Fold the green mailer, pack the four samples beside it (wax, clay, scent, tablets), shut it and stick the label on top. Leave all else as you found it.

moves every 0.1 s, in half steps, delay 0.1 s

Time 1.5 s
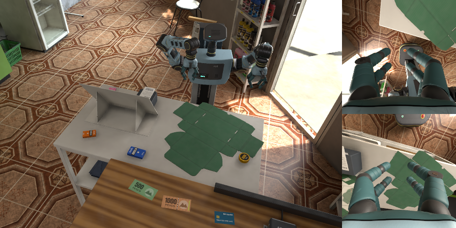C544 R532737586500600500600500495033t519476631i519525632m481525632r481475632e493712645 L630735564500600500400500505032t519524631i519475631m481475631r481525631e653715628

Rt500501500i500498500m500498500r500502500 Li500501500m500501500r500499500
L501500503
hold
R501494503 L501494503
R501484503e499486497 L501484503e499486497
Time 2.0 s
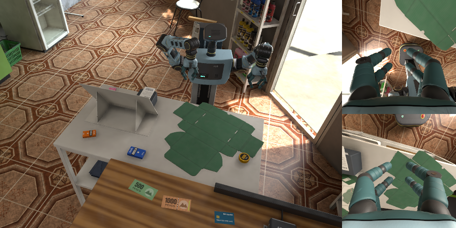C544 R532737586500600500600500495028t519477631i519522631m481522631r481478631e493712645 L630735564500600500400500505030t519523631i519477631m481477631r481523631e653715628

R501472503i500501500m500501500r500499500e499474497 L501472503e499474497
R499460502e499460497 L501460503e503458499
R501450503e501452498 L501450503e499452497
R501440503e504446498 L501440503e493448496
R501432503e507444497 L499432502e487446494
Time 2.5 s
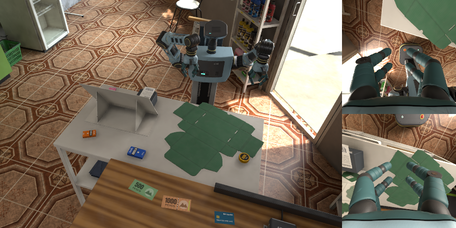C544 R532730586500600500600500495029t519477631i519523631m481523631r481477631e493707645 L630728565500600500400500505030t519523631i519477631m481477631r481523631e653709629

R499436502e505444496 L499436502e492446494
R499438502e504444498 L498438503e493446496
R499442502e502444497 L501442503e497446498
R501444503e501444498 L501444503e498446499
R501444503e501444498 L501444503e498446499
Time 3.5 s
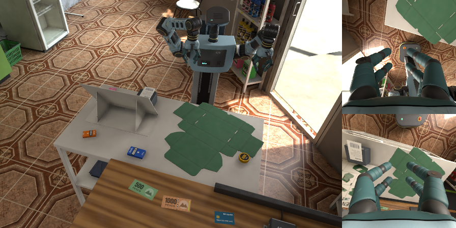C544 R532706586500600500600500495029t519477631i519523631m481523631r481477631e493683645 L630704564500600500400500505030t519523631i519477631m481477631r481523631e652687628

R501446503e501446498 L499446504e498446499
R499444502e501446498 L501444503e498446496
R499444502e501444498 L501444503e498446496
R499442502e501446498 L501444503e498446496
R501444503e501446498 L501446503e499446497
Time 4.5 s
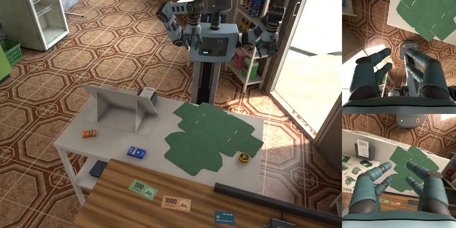C544 R532683586500600500600500495029t519477631i519523631m481523631r481477631e493661645 L630681564500600500400500505030t519523631i519477631m481477631r481523631e652664628

R501450503e498444499 L499450504e503444499
R499458504e496450499 L499458504e509448501
R499470504e496464499 L499470504e506462502
hold
R499492502
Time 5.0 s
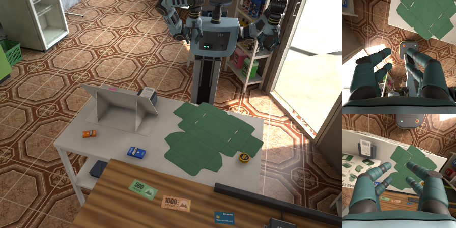C544 R532675587500600500600500495029t519477631i519523631m481523631r481477631e493650645 L630672565500600500400500505030t519523631i519477631m481477631r481523631e653653629

hold
L501498503
hold
hold
B501502498
B506508492
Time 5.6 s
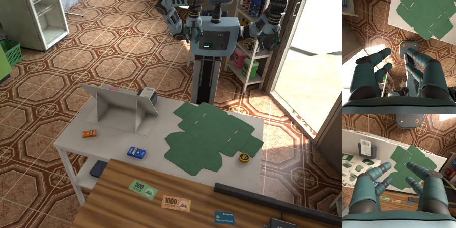C544 R532674586500600500600500495029t519477631i519523631m481523631r481477631e493649645 L630672564500600500400500505030t519523631i519477631m481477631r481523631e653652629

B514518483
B522529473
B529538464
B535544456
B540549451
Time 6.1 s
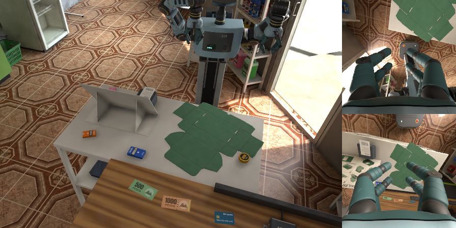C544 R534674582501600500599499488029t519477631i519523631m481523631r481477631e500649642 L630672553501600500401501512030t519523631i519477631m481477631r481523631e658653615

B543552448
B543553448
B542552449
B539549452
B535544457
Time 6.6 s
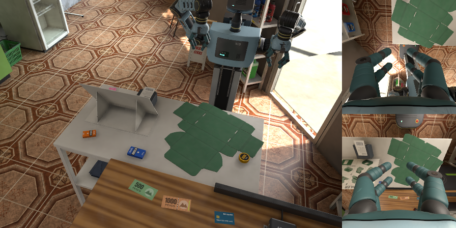C544 R541675567500600500596500471029t519477631i519523631m481523631r481477631e517649634 L630672522500600500404500530030t519523631i519477631m481477631r481523631e668652578

B529536464
B522528473
B514518482
hold
hold
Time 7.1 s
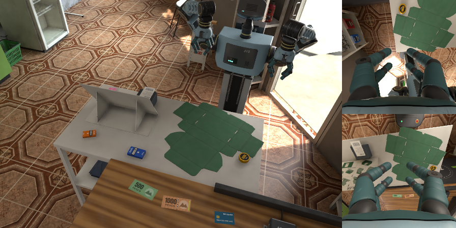C544 R543674557500600500591500460029t519477631i519523631m481523631r481477631e526649627 L626672501500600500409500541030t519523631i519477631m481477631r481523631e671652554

hold
R501502503498498499500 B501501499
R512512489498494492500
R529526474497484479500
R555542465494474462500
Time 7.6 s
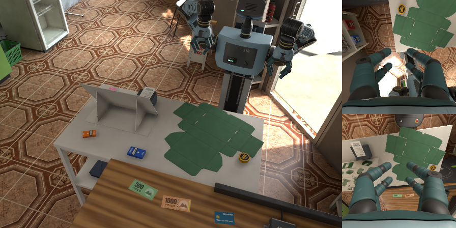C544 R543675558501600499592499460029t519477631i519523631m481523631r481477631e527650626 L625672502500600500409500541030t519523631i519477631m481477631r481523631e670652553

R581552463487464443500e462536477
R606554458480458422500e451548477
R628546453473458400500e440564474
R641526448465464383500e429582474
R636496444461480368500e424600478
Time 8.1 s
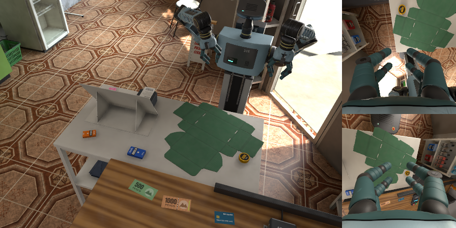C544 R560684549541591496590459484030t519477631i519523631m481523631r481477631e519657622 L626672502500600500409500541030t519523631i519477631m481477631r481523631e670652553

R612466438459502360500e421612485
R571448427459526360500e424622495
R524454410466552371500e432624505
R483486397476574392500e443626510
R454540389490590421500e454620515
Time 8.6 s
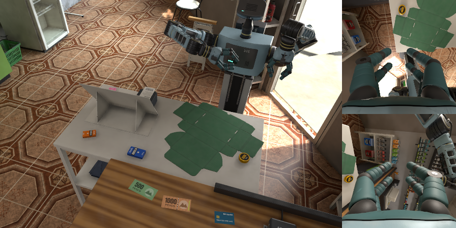C544 R583678535596520478521402506030t519477631i519523631m481523631r481477631e505678619 L625672501500600500409500541030t519523631i519477631m481477631r481523631e671652553

R443604399506596456500e464618514
R444666422524594490500e472606520
R456716461542582521500
R474750509558564543500e488594525
R493762558568540560500e493586524
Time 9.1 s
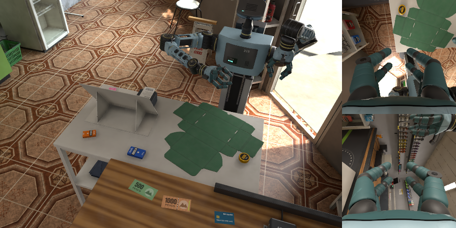C544 R572697514566495425493400501030t519477631i519523631m481523631r481477631e497700622 L625672501500600500409500541030t519523631i519477631m481477631r481523631e670652553

R506756603574516569500e497574527
R517736639577494569500e498560528
R523704663575476565500e499550526
R524668673570464557500e502544523
R521628666561458548500e501534520
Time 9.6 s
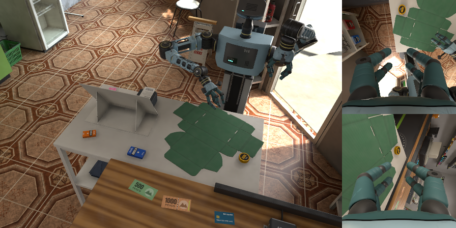C544 R572749533544555429533417455030t519477631i519523631m481523631r481477631e496716628 L625672501500600500409500541030t519523631i519477631m481477631r481523631e671652553

R518594649550458536500e503526517
R513564620540464527500e502520511
R511540584528474516500e504516505
R506520548517484511500
hold
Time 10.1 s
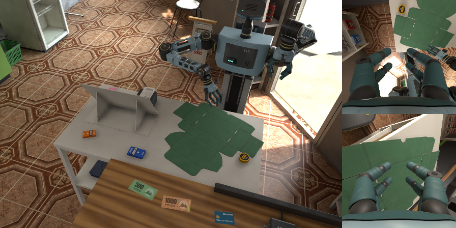C544 R575769562539585464564447445030t519477631i519523631m481523631r481477631e496721633 L625672501500600500409500541030t519523631i519477631m481477631r481523631e670652553

R503502507503498502500
hold
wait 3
R501498503
R502498504
hold
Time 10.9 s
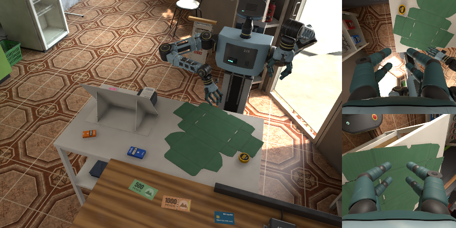C544 R575770564538587468567450445030t519477631i519523631m481523631r481477631e496722632 L625672501500600500409500541030t519523631i519477631m481477631r481523631e670652553

hold
hold
L501500503
L494504501500502500500
L478516500501508503500
L452534496499516504500
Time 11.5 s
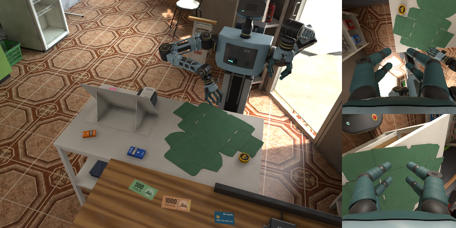C544 R575770565538587468567450445030t519477631i519523631m481523631r481477631e496722632 L625672501500600500409500541030t519523631i519477631m481477631r481523631e670652553

L423556496501526510500
L393580498503536514500e467536463
L366602506505546521500e462548455
L344622521509552530500e459562446
L330640542518554541500e462576441
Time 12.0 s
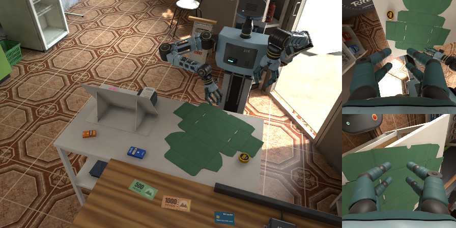C544 R575770565538587468567450445030t519477631i519523631m481523631r481477631e496722632 L609684500494600502418494557030t519523631i519477631m481477631r481523631e665657548

L330652567533550551500
L342660592552540562500
R502498501 L367660608574522569500
L401652614601498572500e536650432
L439636606625470569500e563666441
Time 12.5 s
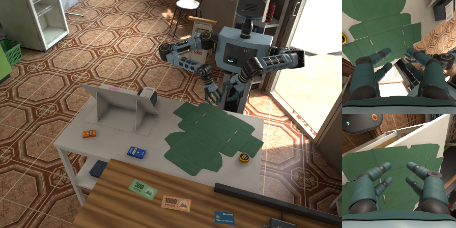C544 R575770565539587468567450445030t519477631i519523631m481523631r481477631e496722632 L575715514467589532448454573030t519523631i519477631m481477631r481523631e659676535

L470618576643442560500e587668460
L494600534648420544500e598660479
L507592483648402527500e605644501
L513594434643388507500e598620515
L519604392639376483500e593592524
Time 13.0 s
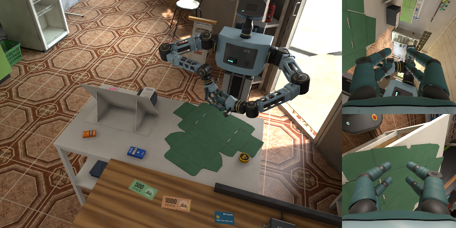C544 R575770565539587468567450445030t519477631i519523631m481523631r481477631e496722632 L565737528422517560468406485030t519523631i519477631m481477631r481523631e675706527

L529612370636376459500e583564527
L541614378634386443500e571542526
L551608406630402436500
L559594448626420435500
L567580490617434437500e539510517
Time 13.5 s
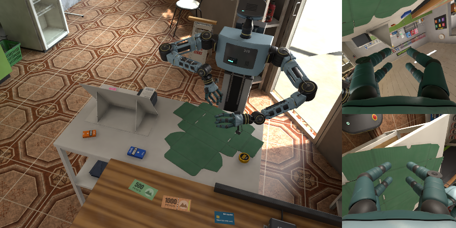C544 R575770565538587468567450445030t519477631i519523631m481523631r481477631e496722632 L570757504401514491504468405030t519523631i519477631m481477631r481523631e691720532

L576566527612448438500e533508515
L581552559603460439500e535508516
L586538584597470442500e525502512
L585522600587478443500e522498510
L586508606577486446500e520496509
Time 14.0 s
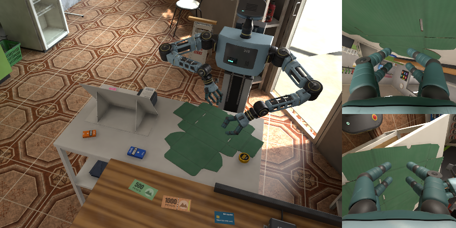C544 R575770565539587468567450445030t519477631i519523631m481523631r481477631e496722632 L585772508424564488542533415030t519523631i519477631m481477631r481523631e699721536

L582496603568492449500e516500508
L578488598559498455500e516500508
L570484586548500460500e514500507
L560482572538502468500e507498504
L548484554529504474500e503500502
